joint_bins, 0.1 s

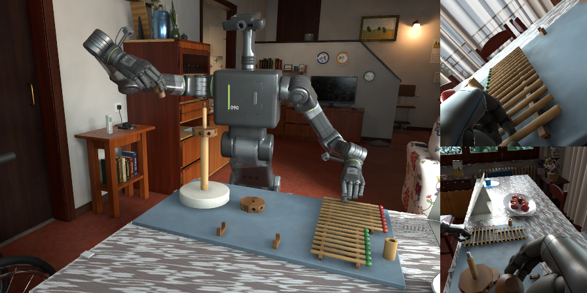R joints 99 44 -68 63 136 -94 -13, 488 -201 410, -51 39 -76, 53 84 8, 30, tips 15 25 124, 23 70 125, 6 70 125, -10 43 56, -22 42 51. L joints -32 28 32 120 61 -42 -26, 335 418 19, 35 -4 -94, -93 11 -35, 0, tips 18 -36 105, 19 -57 107, 6 -44 70, -10 -40 62, -21 -39 56. Torso joints 271. Base. Camera 1423 279 476, -93 -27 -24, -28 96 1

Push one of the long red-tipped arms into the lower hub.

128 128 128 128 128 128 128 40 128 128 128 128 128 128 128 128 128 128 128 128 128 128 128 128 129 130 131 128 125 131 0 128 128 128 128 128 128 128 128 127 128 128 127 128 128 127 128 128 128 128
